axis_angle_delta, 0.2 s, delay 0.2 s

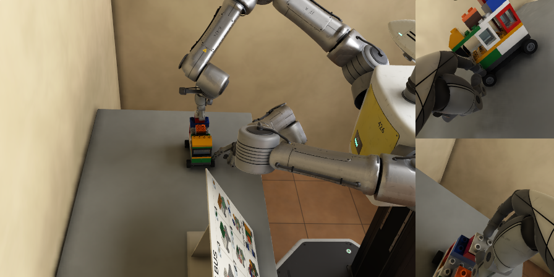R 569 -291 152, 4 -1 -100, 3 -100 1, 13, tips 16 30 122, 18 71 123, 7 49 67, -11 47 60. L 458 -178 14, 34 2 -94, -94 5 -34, 0, tips 27 -85 102, 31 -119 131, 5 -44 70, -11 -41 63. Base. Camera 641 878 1076, -7 -75 -66, -100 4 6

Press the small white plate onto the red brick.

right position: -0.1 0.0 -1.0; gripper: 0.0; thumb: -0.2 0.8 -0.2; index: 0.1 -0.8 -0.3; middle: 0.0 -0.1 0.0; ring: 0.0 0.0 0.0
left position: 0.0 0.0 -0.2; rotation: -0.80 0.49 -0.34 0.1; thumb: 0.0 0.0 0.0; index: 0.0 0.0 0.0; middle: 0.1 0.0 -0.2; ring: 0.0 0.0 0.0
base: 0.0 0.0 0.0
